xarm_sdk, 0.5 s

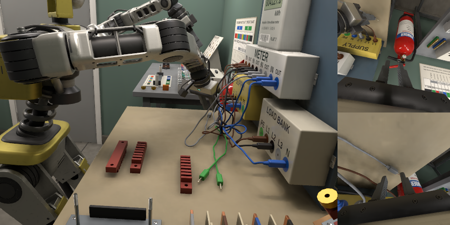R 519 178 40, 38 32 -87, -64 77 0, 34. L 482 327 265, 64 -5 -77, 8 100 0, 22. Base. Camera 306 -764 334, 5 95 -32, 100 -4 4
right.set_servo_cartesian([518.9, 177.6, 39.5, -179.8, 30.0, -139.9])
right.set_gripper_position(264)
left.set_servo_cartesian([482.1, 327.0, 265.5, -180.0, 40.0, 175.5])
left.set_gripper_position(167)
base.move(0.0, 0.0, 0.0)

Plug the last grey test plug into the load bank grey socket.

right.set_servo_cartesian([517.8, 178.4, 16.4, -179.9, 30.0, -140.5])
right.set_gripper_position(262)
